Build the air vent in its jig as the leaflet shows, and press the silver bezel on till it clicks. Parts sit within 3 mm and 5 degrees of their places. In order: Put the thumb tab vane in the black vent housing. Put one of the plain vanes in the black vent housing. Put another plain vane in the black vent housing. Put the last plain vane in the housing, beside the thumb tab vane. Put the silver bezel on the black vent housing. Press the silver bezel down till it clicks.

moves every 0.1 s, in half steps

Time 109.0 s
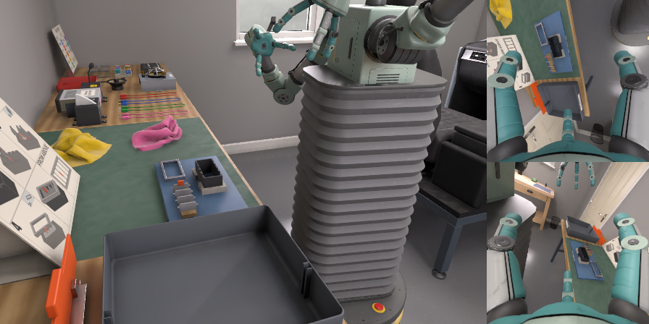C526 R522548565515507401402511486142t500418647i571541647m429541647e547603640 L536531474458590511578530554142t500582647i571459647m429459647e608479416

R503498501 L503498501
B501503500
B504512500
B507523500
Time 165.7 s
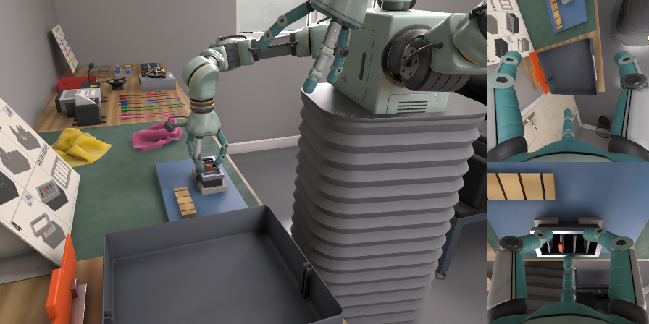C526 R473609475500600500520500598055t500465646i531518646m469518646e486548543 L524531405458590511579530554142t500582647i571459647m429459647e595479347

R503476503t500509498i489494497m510494497
R503470503t500497501i502501501m498501501e499490503
R503472503t500494501e499490503
Re500498500
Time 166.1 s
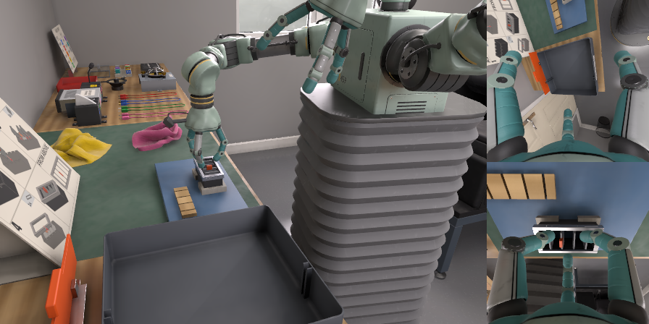C526 R473606475500600500520500598050t500466646i528516646m472516647e486546544 L524531405458590511579530554142t500582647i571459647m429459647e596480347

hold
hold
hold
hold
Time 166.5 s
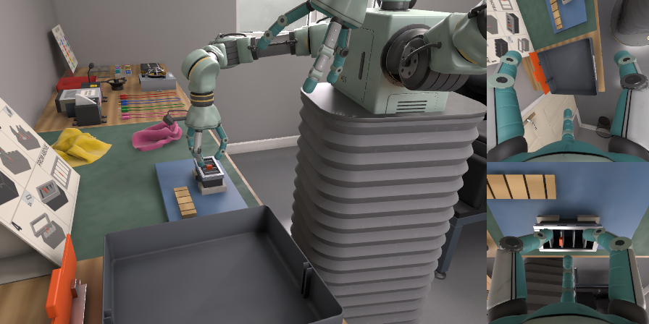C526 R473605475500600500521500598055t500464646i530518647m470518647e486546544 L524531405458590511579530554142t500582647i571459647m429459647e595479347

hold
R508496504503500501500
R513498506506500500500
R518498511508500499500
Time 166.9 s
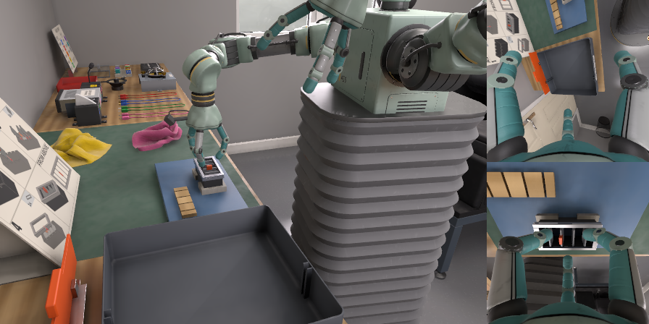C526 R474605475500600502521498598055t500464646i530518647m470518647e486546544 L524531405458590511579530554142t500582647i571459647m429459647e595479347

R523498513510500499500
R526500515512500498500
R528504514512500498500
R520508510
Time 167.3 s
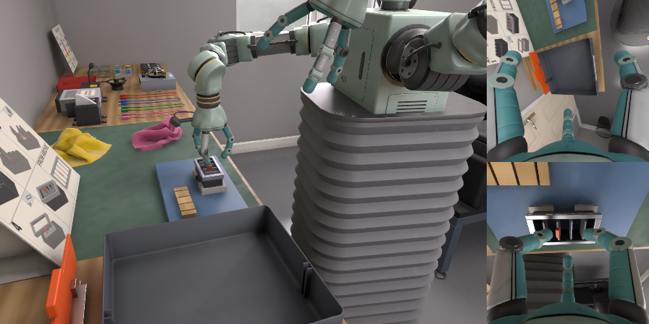C526 R477605477501600507520493598055t500464646i530518647m470518647e485544542 L524531405458590511579530554142t500582647i571459647m429459647e595479347

R515512508506500498500
R508512504
R505514503
R501510504
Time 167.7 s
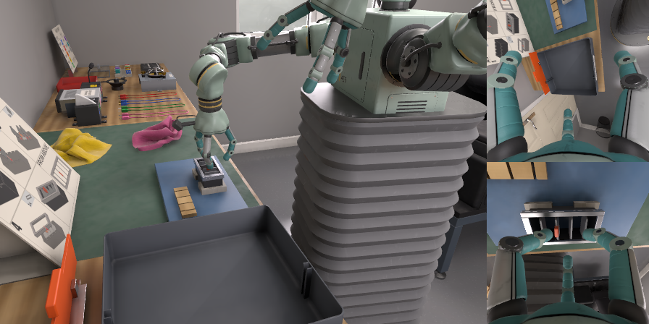C526 R479608478502599510520490597055t500464646i530518647m470518647e485545542 L524531405458590511579530554142t500582647i571459647m429459647e595479347

hold
R502500506
R500498506
R500498506
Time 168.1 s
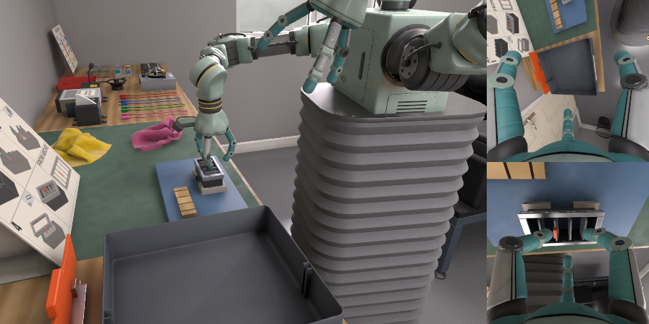C526 R479608478502599510520490597055t500464646i530518647m470518647e486546542 L524531405458590511579530554142t500582647i571459647m429459647e595479347

R500498506
hold
hold
hold
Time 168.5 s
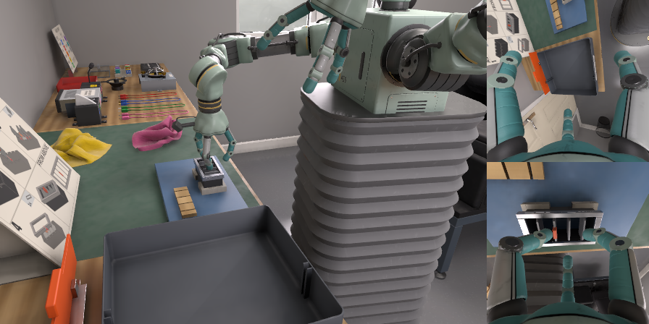C526 R478608479502599510520490597055t500464646i530518647m470518647e486546543 L524531405458590511579530554142t500582647i571459647m429459647e595479347

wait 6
R503496501
R504494499
R504488499
R504484499
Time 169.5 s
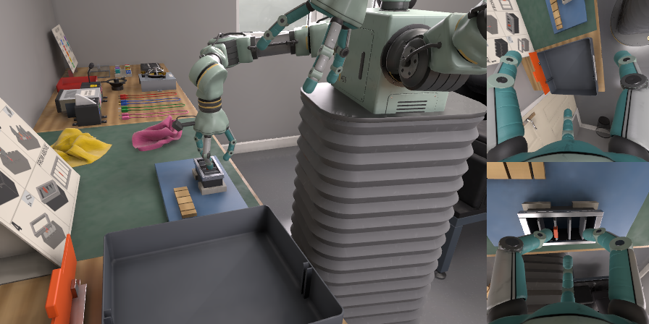C526 R479608478502599510520490597055t500464646i530518647m470518647e486545542 L524531405458590511579530554142t500582647i571459647m429459647e595479347

R502480499
R503478501
R500482506
R498486513
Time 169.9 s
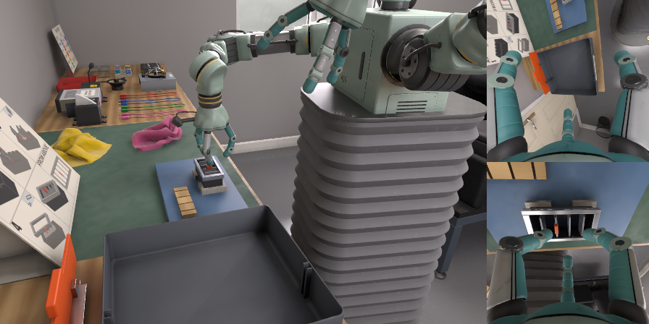C526 R479605478502599510520490597055t500464646i530518647m470518647e485543542 L524531405458590511579530554142t500582647i571459647m429459647e595479347

R495492523
R493496530
R494502533
R494506532
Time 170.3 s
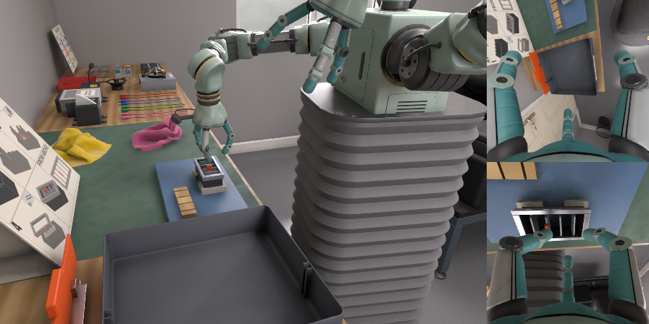C526 R477605482502599510520490597055t500464646i530518647m470518647e486542546 L524531405458590511579530554142t500582647i571459647m429459647e595479347

R495510525
R497514518
R501516508
R501516504
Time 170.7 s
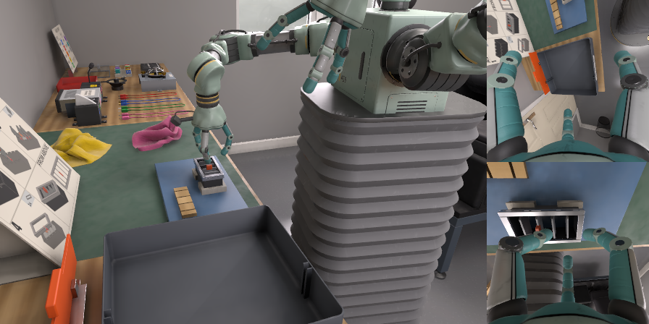C526 R477607485502599510520490597055t500464646i530518647m470518647e486544548 L524531405458590511579530554142t500582647i571459647m429459647e595479347

hold
R503506501
R502502499
R504500499
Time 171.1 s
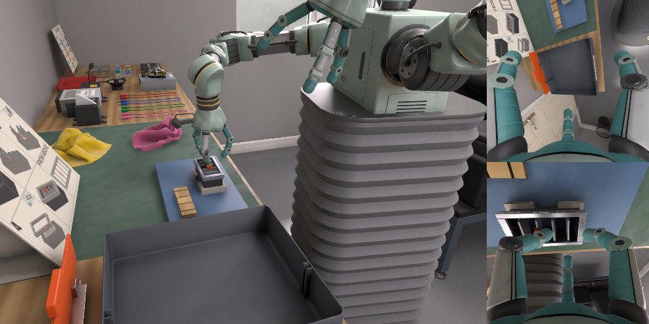C526 R477609485502599510520490597055t500464646i530518647m470518647e487545548 L524531405458590511579530554142t500582647i571459647m429459647e595479347

R503498497
hold
hold
R502498499
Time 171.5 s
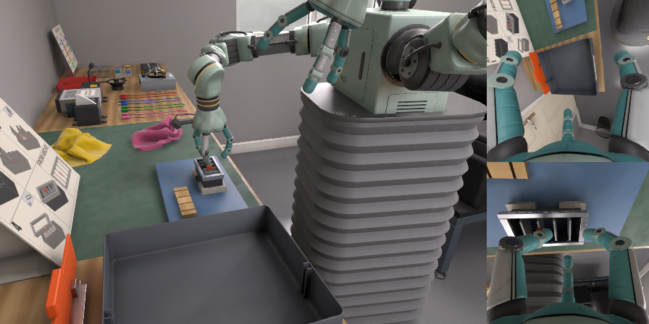C526 R477609484502599510520490597055t500464646i530518647m470518647e486545548 L524531405458590511579530554142t500582647i571459647m429459647e595479347

hold
hold
hold
hold
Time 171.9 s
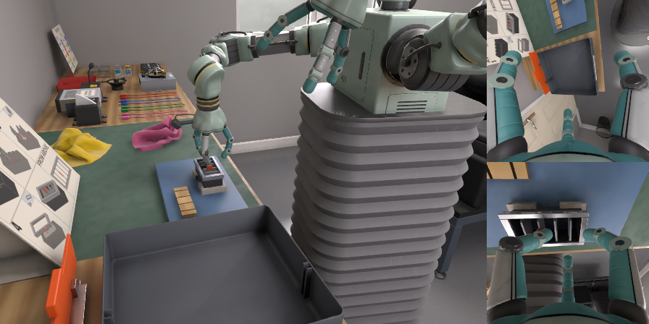C526 R477609484502599510520490597055t500464646i530518647m470518647e486545547 L524531405458590511579530554142t500582647i571459647m429459647e595479347

hold
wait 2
R502496506
R501494508
R501488508
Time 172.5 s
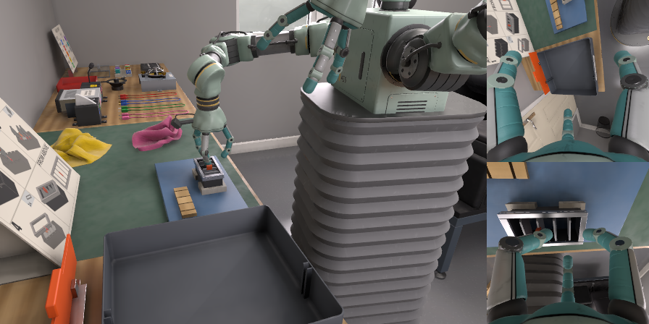C526 R477608484502599510520490597055t500464646i530518647m470518647e486545548 L524531405458590511579530554142t500582647i571459647m429459647e595479347

R501480508
R500470506
R502462506499500503500t500496500i504502499m496502499
R501454504497500505500t500488500i511506499m489506499
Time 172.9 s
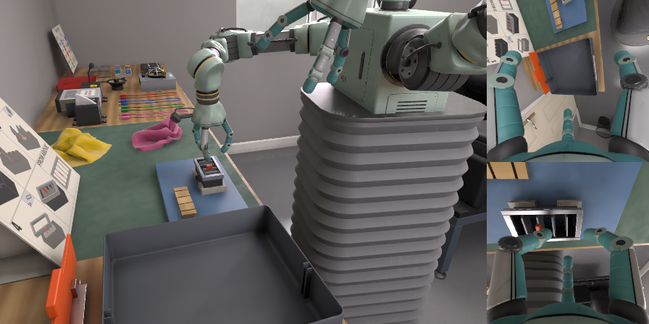C526 R477604485501600510520490597059t500462646i532519647m468519647e486542549 L524531405458590511579530554142t500582647i571459647m429459647e595479347

R503448503496500512500t500484500i515508500m485508500e501480516
R503442503490500520500i512507500e504478524
R506440504485500530500e507478534
R508438504483500537500e508476537
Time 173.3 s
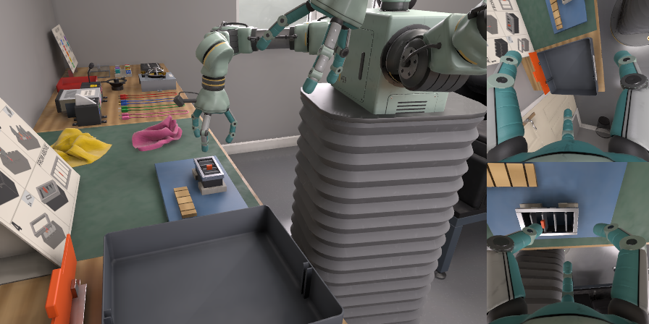C526 R476595485489599504521498598089t500448646i545526646m455526647e487538552 L524531405458590511579530554142t500582647i571459647m429459647e596480347

R508436506482500542500t500499500
R508436504480500542500
R506440504480500542500
R506444504480500542500
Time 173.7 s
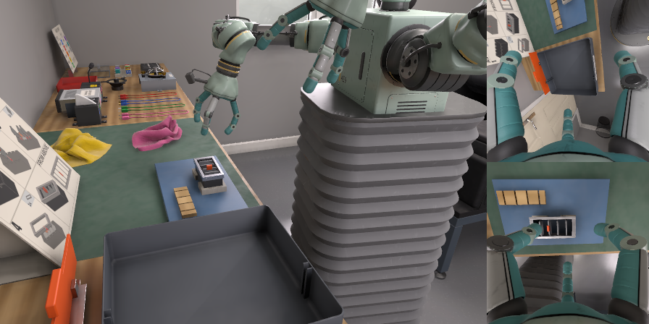C526 R477585485466594494520514597090t500447646i546526646m454526647e488534558 L524531405458590511579530554142t500582647i571459647m429459647e595480347

R506448504480500542500
R506454504480500542500e509464522
R505462503481500540500e508456516
R507470502483500533500e506456513
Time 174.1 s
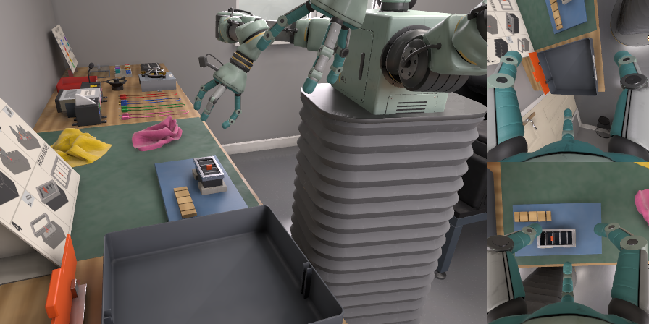C526 R476578485445582484515528595090t500447646i546526646m454526647e490529562 L524531405458590511579530554142t500582647i571459647m429459647e595480347

R505478503487500525500e506460504
Re504470505
hold
hold
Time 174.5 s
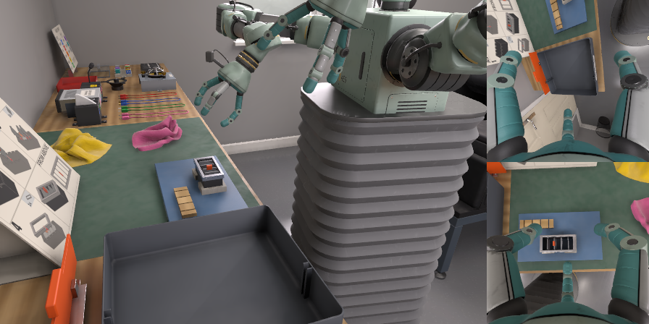C526 R476576485439577481512533593090t500447646i546526646m454526647e490523562 L524531405458590511579530554142t500582647i571459647m429459647e595479347

R503496501
hold
hold
hold
